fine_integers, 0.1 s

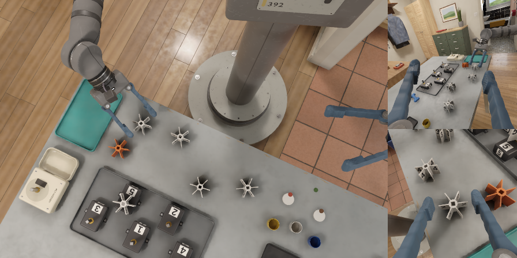R 342 -375 46, 49 54 -68, 74 -68 0, 75. L 394 98 309, 15 -98 -9, -91 -10 -41, 124. Camera 538 -205 1023, -19 -1 -98, -8 100 0
34158,-37533,4601,-24013,-10546,-10385,7481,39410,9762,30904,11714,-15423,15568,12400

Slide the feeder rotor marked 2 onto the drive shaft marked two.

34567,-37065,2408,-24050,-10549,-10365,7481,39404,9762,30905,11712,-15422,15569,12400
